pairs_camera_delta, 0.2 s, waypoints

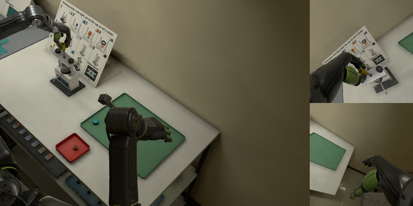R -28 119 961, -11 67 73, 76 -42 50, 96, tips 15 -12 123, 21 106 124, 4 106 125, -13 107 122, -28 104 102. L -420 -265 1485, -11 67 74, -65 51 -56, 12, tips 15 -33 124, 24 -59 126, 5 -61 125, -10 -43 56, -22 -42 51. Base. Camera 2017, 11 -67 -74

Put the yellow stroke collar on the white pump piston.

R: position x=+0 y=+0 z=+0 rotation rx=+0.0 ry=+0.0 rz=+0.0 | L: position x=-1 y=+4 z=+4 grip=-12 thumb thumb_x=+2 thumb_y=-13 thumb_z=-3 index index_x=-1 index_y=+6 index_z=-2 middle middle_x=+0 middle_y=+7 middle_z=-3 ring ring_x=+0 ring_y=+0 ring_z=+0 little little_x=+0 little_y=+0 little_z=+0 | base forward=+0 left=+0 turn_left=+0.0
